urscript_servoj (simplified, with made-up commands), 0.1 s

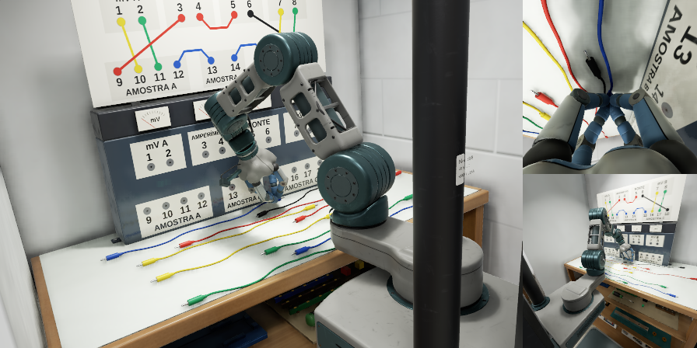R joints -4 -14 24 106 43 44 37, 620 -53 45, 11 -48 -87, 60 -67 44, 3, tips 0 -13 156, 13 0 157, 0 8 155, -9 0 155. Torso joints 582. Base. Camera -341 549 441, 83 -49 -28, -53 -84 -10
servoj([-0.0638, -0.2364, 0.4264, 1.8416, 0.7436, 0.7684, 0.6444])
rq_move(251)
set_thumb([0.000, -0.013, 0.156])
set_index([0.013, 0.000, 0.157])
set_middle([0.000, 0.008, 0.155])
set_ring([-0.009, 0.000, 0.155])
set_torso([0.582])
set_base([0.000, 0.000, 0.0000])

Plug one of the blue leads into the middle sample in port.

servoj([-0.0613, -0.2521, 0.3675, 1.8586, 0.7487, 0.7787, 0.5589])
rq_move(255)
set_thumb([0.000, 0.009, 0.142])
set_index([-0.022, 0.000, 0.132])
set_middle([0.000, -0.020, 0.133])
set_ring([0.020, 0.000, 0.133])
set_base([0.000, 0.000, -0.0001])
